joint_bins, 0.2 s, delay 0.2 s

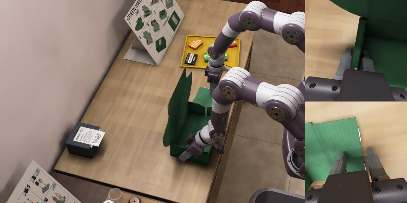R joints 14 52 27 76 10 27 -21, 479 -275 24, -1 8 -100, -2 -100 -8, 46. L joints -17 48 33 95 36 -31 -23, 506 121 32, 55 15 -82, 0 -98 -18, 22. Torso joints 760. Base. Camera 189 1063 1489, 27 -61 -75, -94 -33 -7

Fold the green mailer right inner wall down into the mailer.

128 131 128 126 128 127 127 124 128 128 128 128 128 128 128 50 128 128 128 128
